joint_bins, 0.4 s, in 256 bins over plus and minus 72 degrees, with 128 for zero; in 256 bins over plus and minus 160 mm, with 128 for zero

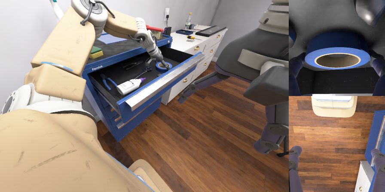R joints 164 -19 -106 72 -72 72 94, 281 39 181, 0 0 -100, 0 100 0, 126, tips 0 -74 146, 0 74 147. L joints -46 141 27 75 -23 19 37, 633 417 17, 59 -12 -80, 20 98 -1, 107, tips 0 63 146, 0 -61 147. Torso joints 297. Camera 106 61 348, 49 51 -71, 72 -70 0

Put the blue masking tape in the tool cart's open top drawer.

128 128 128 128 128 128 128 255 128 128 128 128 128 128 128 128 128 128 128 128 128 254 128 137 128 128 119 128 128
